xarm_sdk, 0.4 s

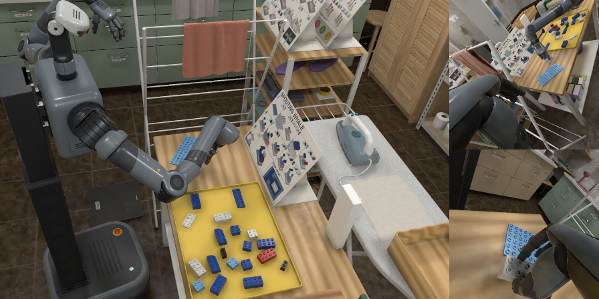R 499 -115 859, 0 0 -100, -46 89 0, 14, tips 16 25 123, 25 66 125, 6 45 64, -14 43 56. L 280 410 1205, 0 0 -100, -66 75 0, 96, tips 17 13 122, 29 -106 123, 6 -107 125, -18 -107 121. Base. Camera -72 -1281 2129, 37 63 -68, 89 -44 7
right.set_servo_cartesian([499.0, -114.9, 858.5, -180.0, -0.3, -152.9])
right.set_gripper_position(121)
right.move_thumb(15.7, 25.3, 123.2)
right.move_index(25.3, 66.2, 124.9)
right.move_middle(5.6, 44.6, 63.5)
right.move_ring(-13.6, 43.2, 56.1)
left.set_servo_cartesian([279.7, 410.5, 1204.5, -179.8, 0.2, -138.6])
left.set_gripper_position(850)
left.move_thumb(16.9, 12.7, 121.9)
left.move_index(29.1, -106.0, 123.5)
left.move_middle(5.6, -106.9, 124.6)
left.move_ring(-18.0, -107.0, 121.0)
base.move(0.0, 0.0, 0.0)

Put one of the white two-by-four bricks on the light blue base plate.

right.set_servo_cartesian([466.7, -44.7, 848.6, -180.2, -0.1, -145.9])
right.set_gripper_position(0)
right.move_thumb(19.2, 44.4, 118.2)
right.move_index(23.3, 47.6, 118.8)
right.move_middle(5.6, 44.8, 64.2)
right.move_ring(-13.4, 43.3, 56.1)
left.set_servo_cartesian([279.6, 410.4, 1204.4, -179.8, 0.2, -138.6])
